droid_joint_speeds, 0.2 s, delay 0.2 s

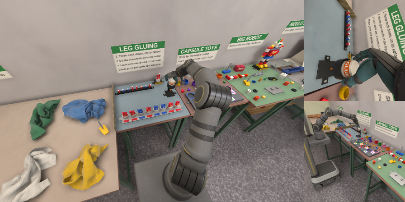R joints 41 37 23 75 23 42 -91, 606 -171 930, 24 -25 -94, 71 70 0, 63, tips 12 2 104, 17 77 105, 4 78 105. Torso joints 472. Base. Head -15 48. Camera 16 138 1443, 65 -17 -74, -26 -97 0

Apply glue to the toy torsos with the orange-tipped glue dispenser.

[0.00, 0.00, 0.00, 0.00, 0.00, 0.00, 0.00, 0.30, 0.001, 0.016, -0.001, 0.000, -0.022, 0.000, 0.000, -0.028, 0.000, 0.000, 0.000, 0.000, 0.00, 0.00, 0.00]
